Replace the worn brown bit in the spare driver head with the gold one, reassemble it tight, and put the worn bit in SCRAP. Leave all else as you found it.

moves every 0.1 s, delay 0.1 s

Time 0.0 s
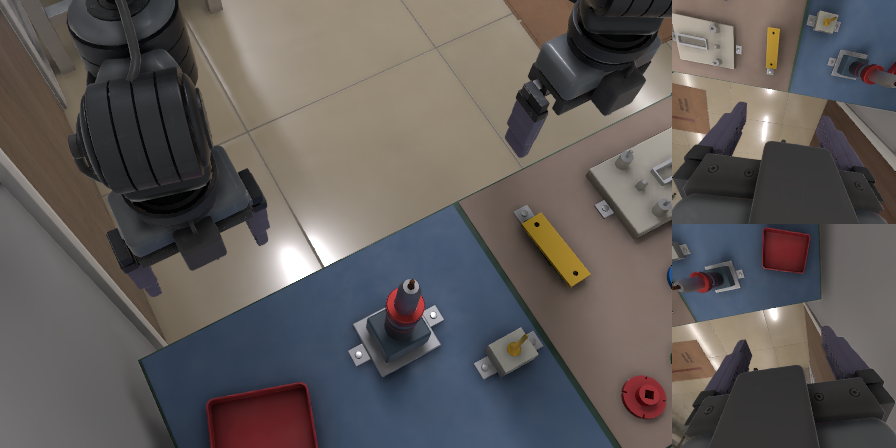C566 R470651310500600500412500453094e446603398 L556655348500600500412500453094e553599439

hold
R502499501499500499500 L500499500499501499500
R505498503497500498500 L499498501497503499500
R511498507493500496500 L497496502495505498500
R518497510489500494500 L496494502492508496500
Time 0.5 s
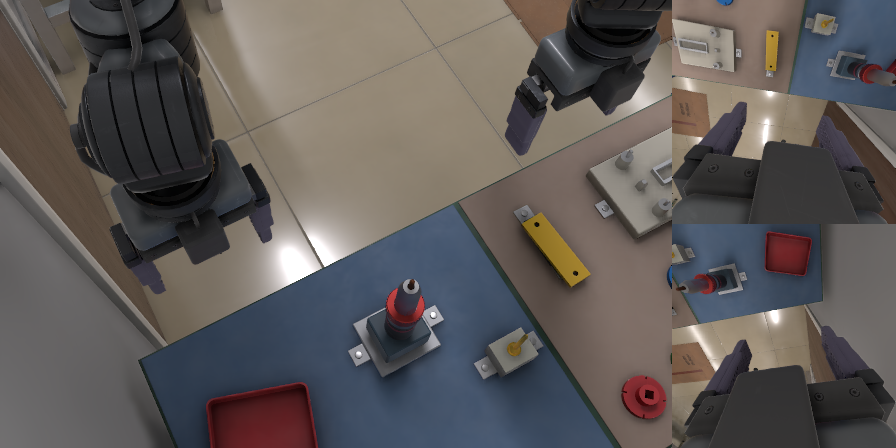C566 R471650311502600496412500453094e447603399 L556655349501600497411500455094e553600440

R522495513486500493500 L496492502490510495500
R525493514485500492500 L495490502488511496500
R525493514485500492500 L493490502487512496500
R525494514484500492500 L493490503487512496500
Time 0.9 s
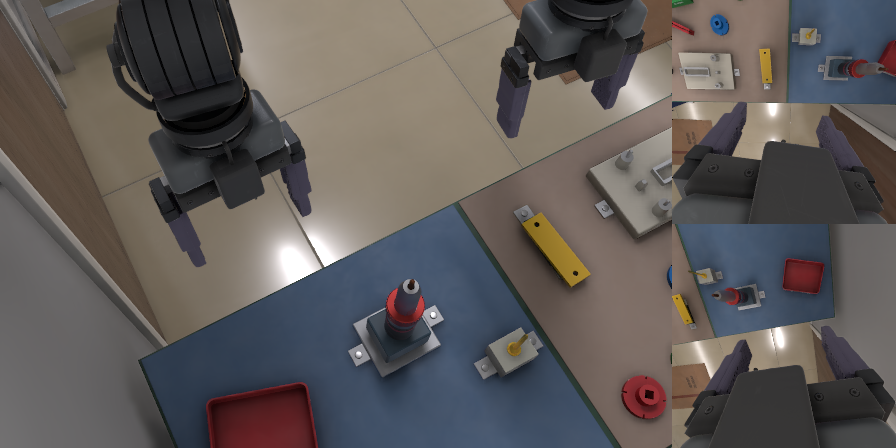C566 R481648317513596476412500453094e446604414 L554651349506598480405500470094e557602449

R525494514484500491500 L494490502487512497500
R525493514485500491500 L494490502488512498500
R525492514484500491500 L494490502487512499500
R524492514484500492500 L493490502487512499500
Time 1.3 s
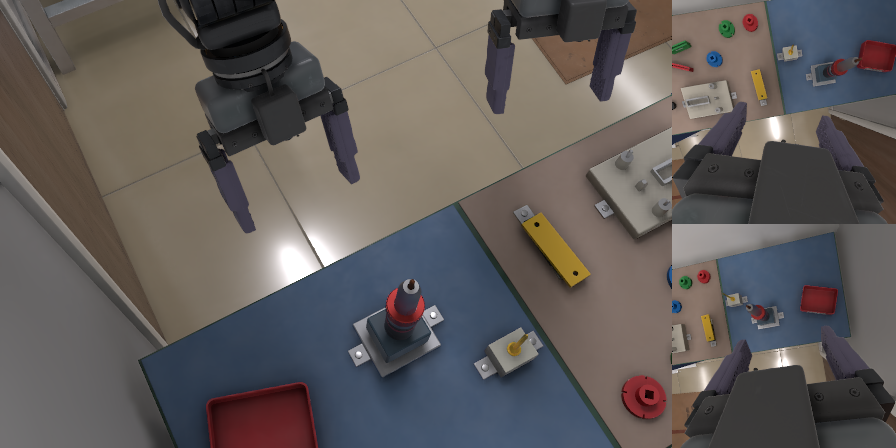C566 R493645323525585454412500453094e438601427 L551646350505592461401500488094e563603459

R525493515484500492500e490492523 L493490503487512499500
R526492513484500491500 L494489502487511500500
R523493513486500492500 L493490503487512501500
R519494512487500493500 L492489503487512502500
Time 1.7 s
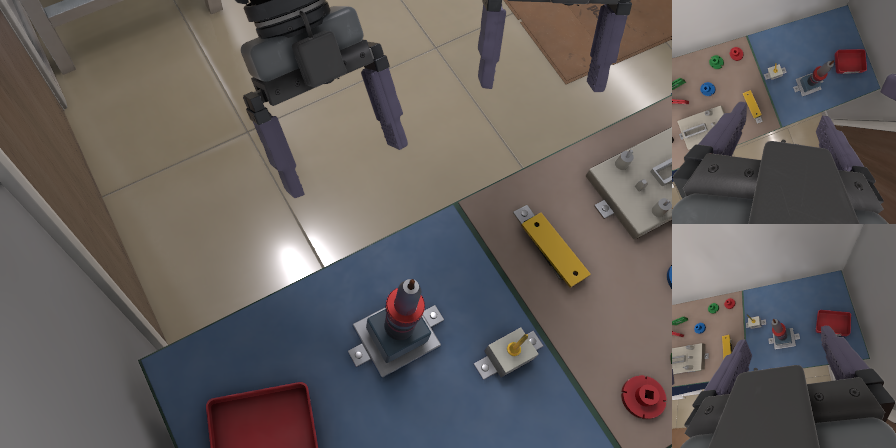C566 R503641329534568436412500453094e433598437 L548642352497582443400500506094e569602470

R515495508490499495500 L493489502487512502500
R508497505495499497500 L493490503487512502500
R504499501498500499500 L493490502487511503500
R501500500 L493490503488511504500
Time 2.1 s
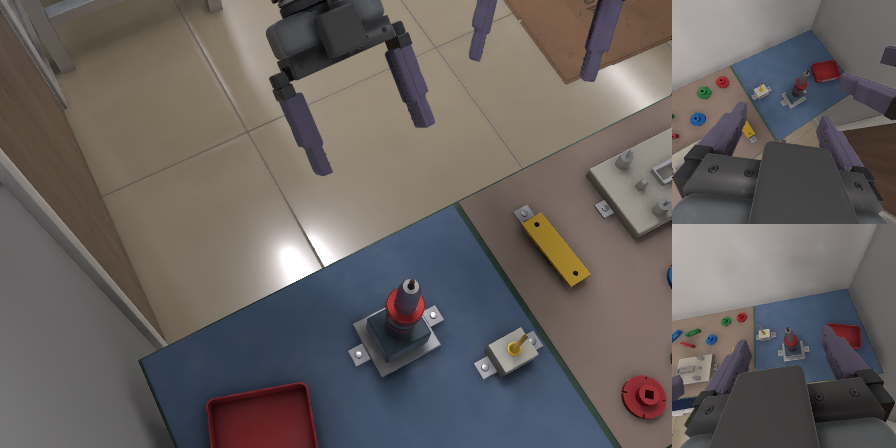C566 R509640332539558428412500452094e433596442 L544637353483569430403500524094e572601478

L494492503491509503500
L496494502494506502500
L497497501497503501500
R500500500
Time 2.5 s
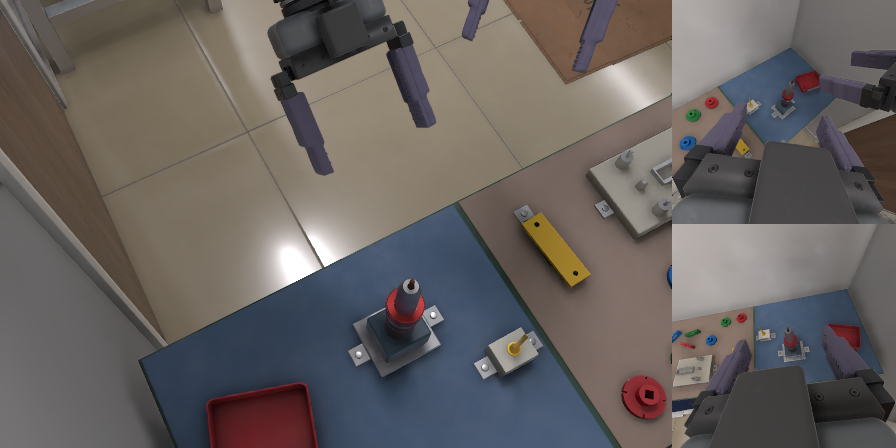C566 R509640332539558428412500453094e433596442 L542634354472559425406500535094e576599483

hold
hold
hold
R500504500e500503501 L500503499e504502499
R500509500e500509501 L500509499e504508499
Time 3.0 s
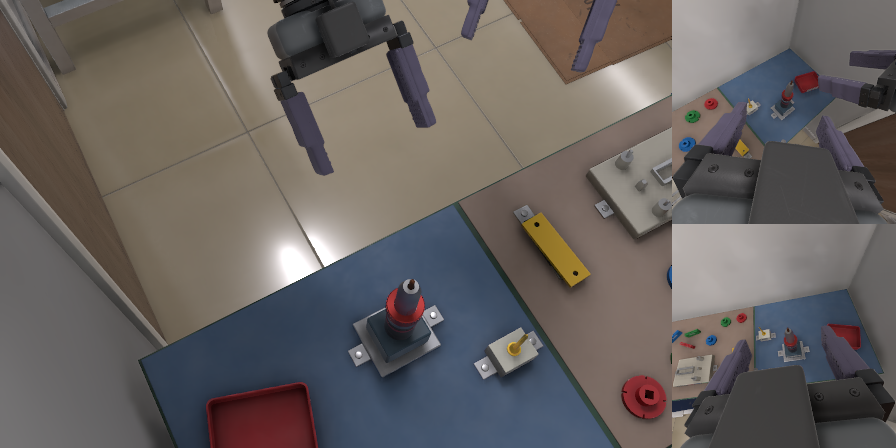C566 R509640332539558428412500453094e433596442 L542634354472559425406500535094e576599483

R500515500e499516501 L501516500e501515501
R500520500e499519500 L500521501e500519501
R500525500e499520500 L500525500e499520501
R500524500e500520500 L500524500e499520501
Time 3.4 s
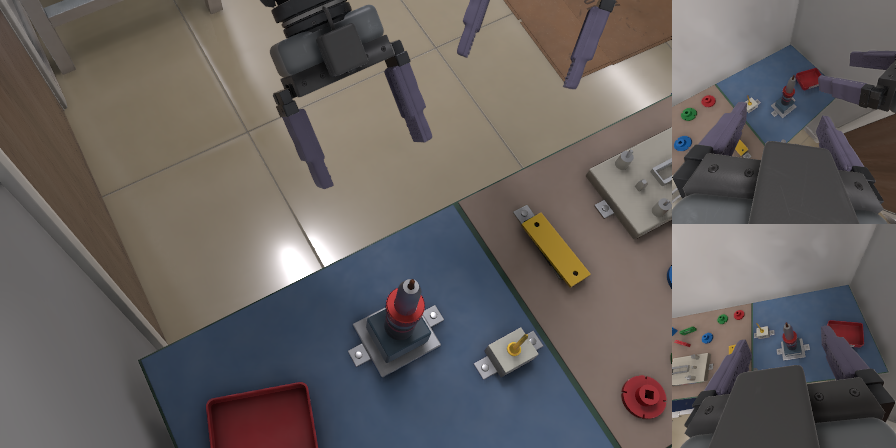C566 R509648332539558428412500453094e433602442 L542642354472559425406500535094e577604482

R500521500e499520500 L500521500e500520501
R500519500e499520500 L500519500e500520501
R500520500e500520500 L500519500e500520501
R500519500e500520501 L500519500e500520501
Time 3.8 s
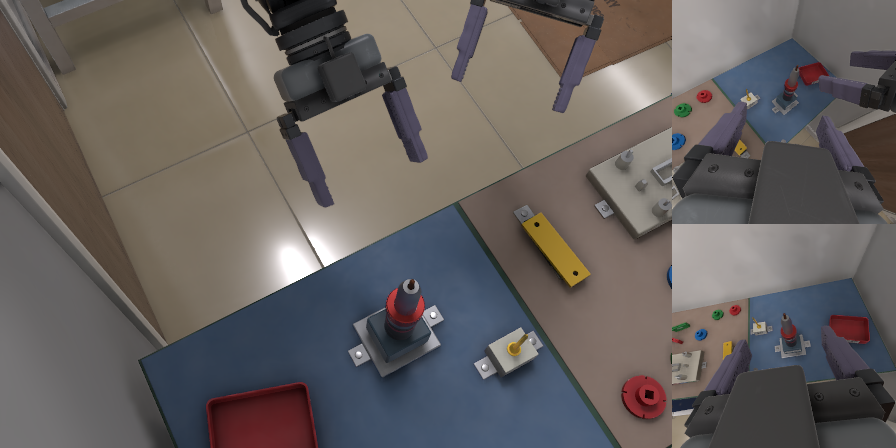C566 R509657332539558428412500453094e433611442 L542651354472559425406500535094e576613483

R500519500e500520501 L500519500e500520500
R500520500e500520501 L500520500e500520500
R500520500e500520500 L500520500e500520500
R500520500e499520500 L500520500e500520500
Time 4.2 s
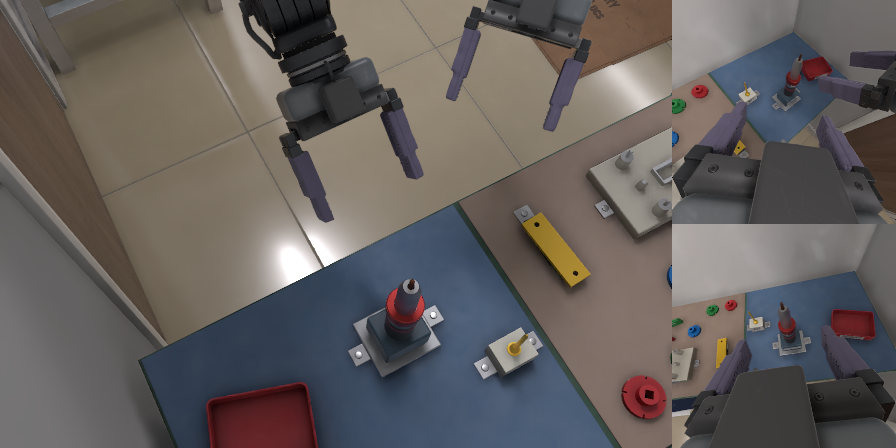C566 R509666332539558428412500453094e433619442 L542660354472559425406500535094e576622483

R500520500e499520500 L500520500e500520500
R500520500e500520501 L500520500e500520500
R500519500e500520501 L500519500e501520500
R500520500e500520500 L500519500e501520500
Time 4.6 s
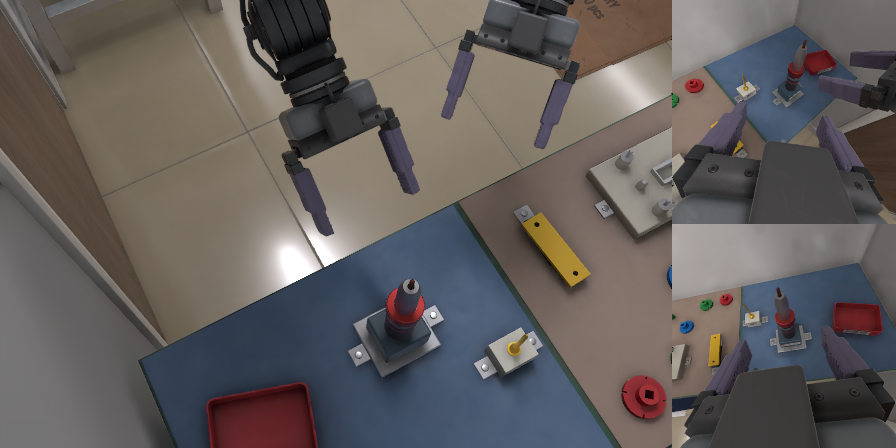C566 R509675332539558428412500453094e433628442 L542669354472559425406500535094e576631483

R500518500e499520501 L500518500e500520500
R500514500e500519501 L500514500e501520500
R500508500e500513501 L500508500e501513500
Re500504501
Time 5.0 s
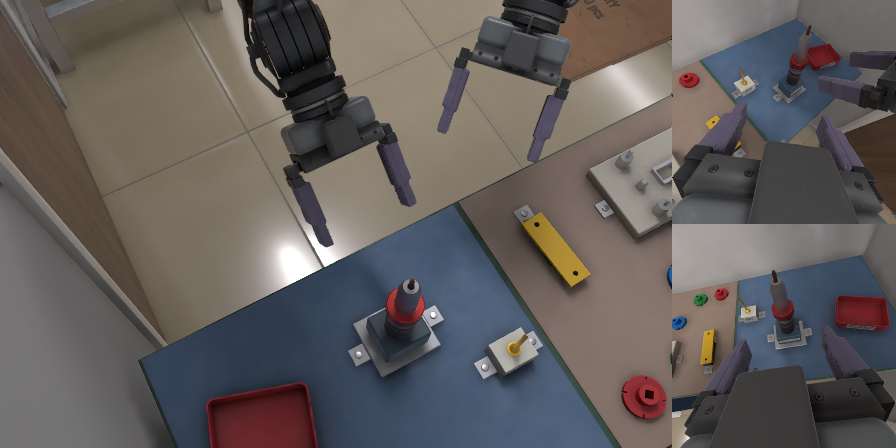C566 R509682332538558428412500453094e433637442 L542676354472559425406500535094e577640483

hold
hold
hold
hold
R502503496498500498462
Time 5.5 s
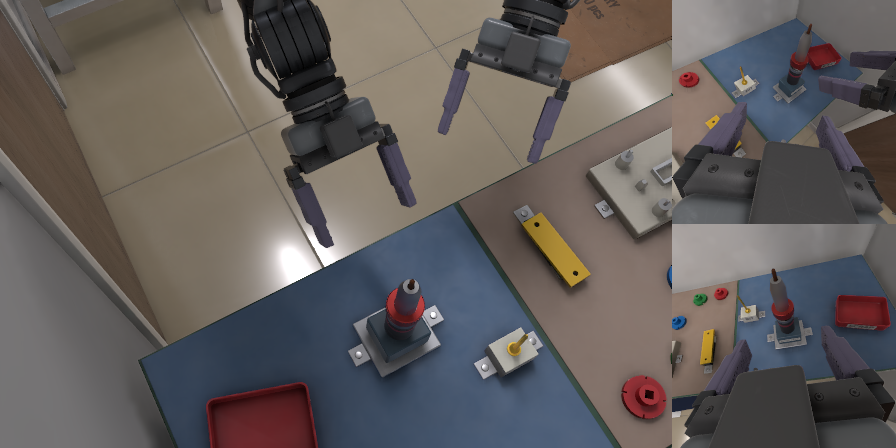C566 R509682332539558428412500453094e433638442 L542676354472559425406500535094e577641482

R505506490495501497500
R509510482491503496500
R513514476489504494500
R515518473487504493500
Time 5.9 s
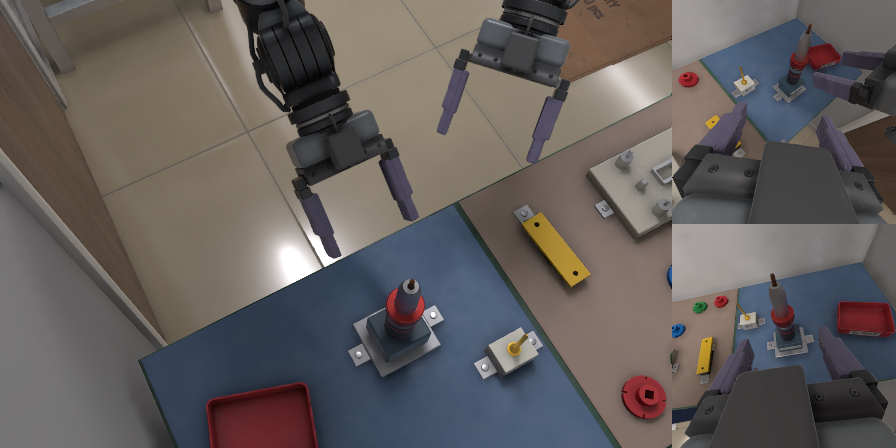C566 R511685328539551423411500454080e435640439 L542676354472559425406500535094e577641482

R516518471486504493500
R515515471487505494500
R512512472489506496500
R509508474492506497500
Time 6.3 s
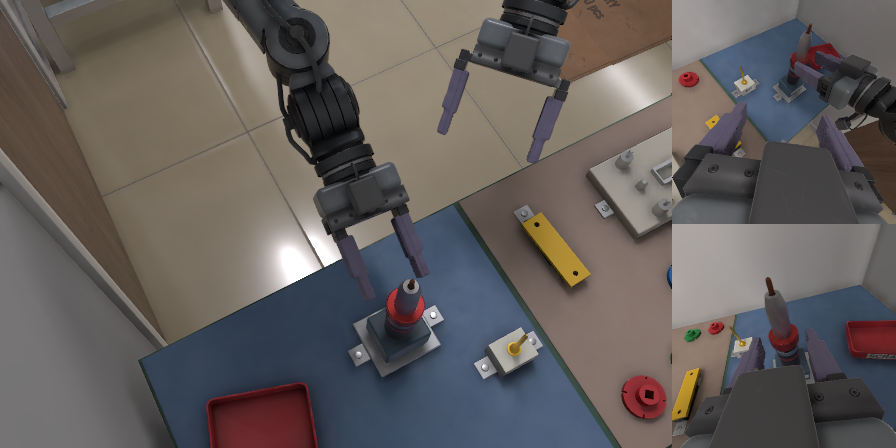C566 R518692315538530412408500460056e444644429 L542676354472559425406500535094e577641482

R508505476494507498500
R507503478496507498500
R506502481497507499500e521500481
R504502486498505500500e513500483
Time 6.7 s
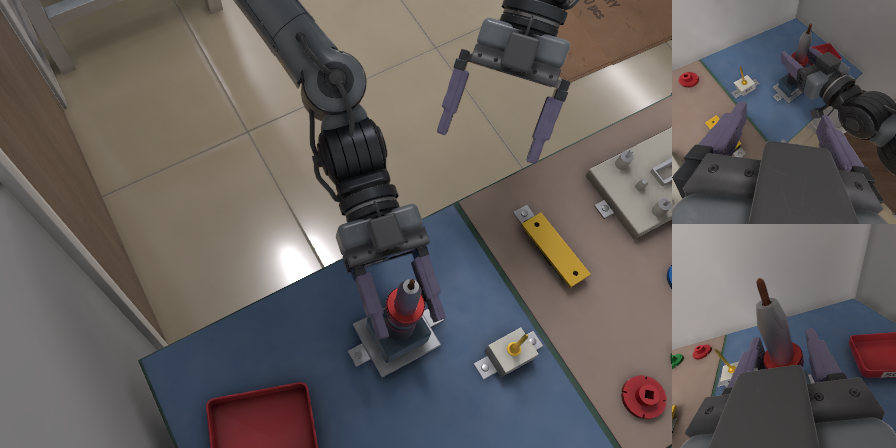C566 R521695304530519406405501470056e456645419 L542676354472559425406500535094e577641482

R502501491499503500500e507500488
R500501496
R500500499
R500500500500500500500
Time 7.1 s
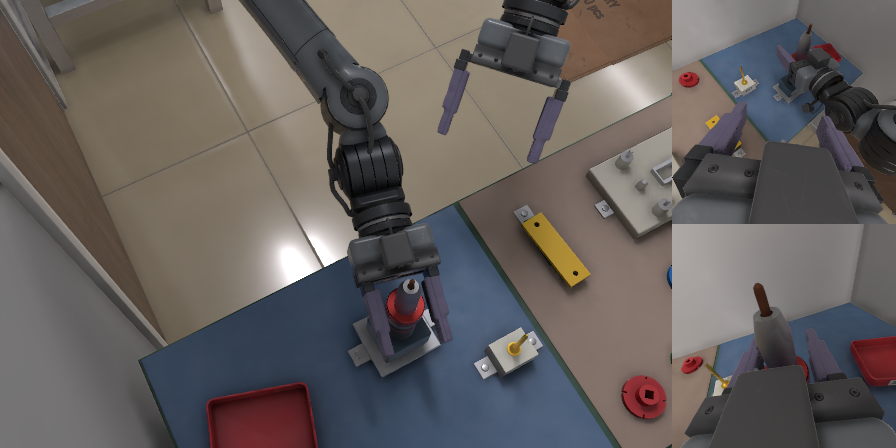C566 R523695300525517405403500475056e459645414 L542676354472559425406500535094e577641482

hold
R500500500500500500460
R500500500500500500460
R500500500500500500460
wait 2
R500501500500500500490
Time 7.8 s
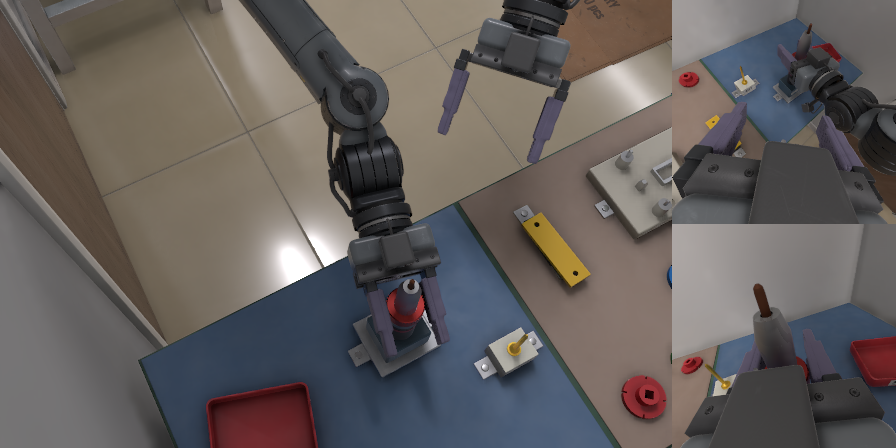C566 R523695300524517405403500475047e460645414 L542676354472559425406500535094e577641482

R500501500500500500490
R501501500500497500490
R503501501500494500500
R505501502500489500500
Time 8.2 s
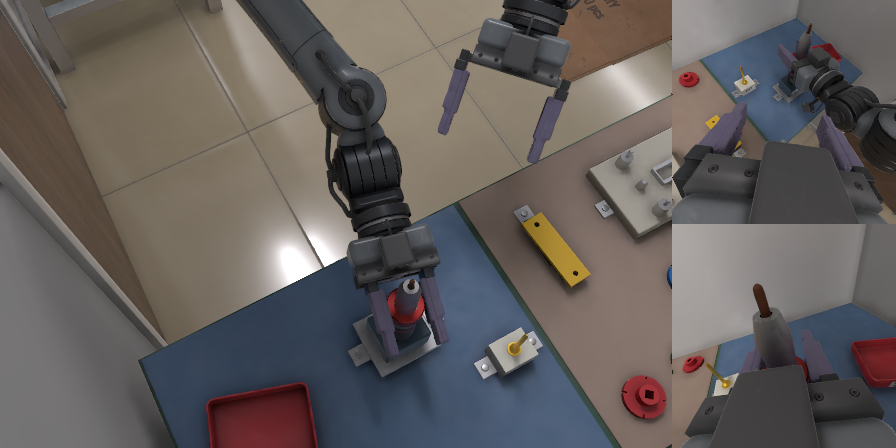C566 R523695300527517405404500473046e459645414 L542676354472559425406500535094e577641482

R506501503500485500500
R507501503500484500500
R507501504500483500500
R506501504500483500500
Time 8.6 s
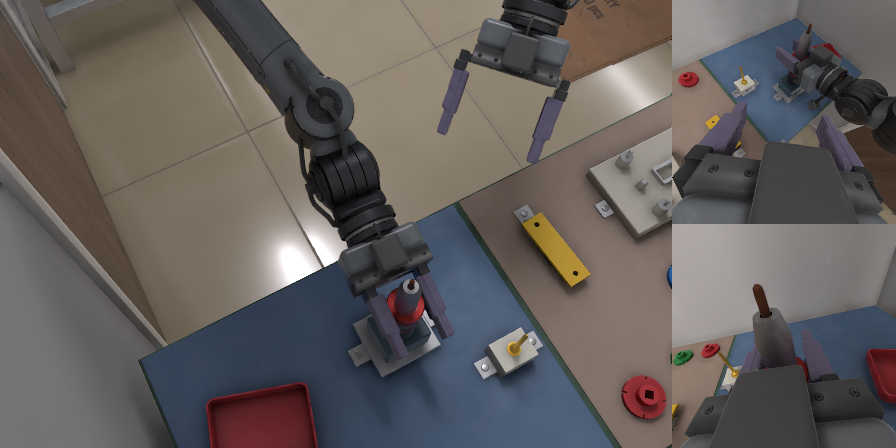C566 R525695301544517412411500455046e450646411 L542676354472559425406500535094e577641482

R506501504500484500500
R504501504500487500500
R503501503500491500500
R502501502500495500500
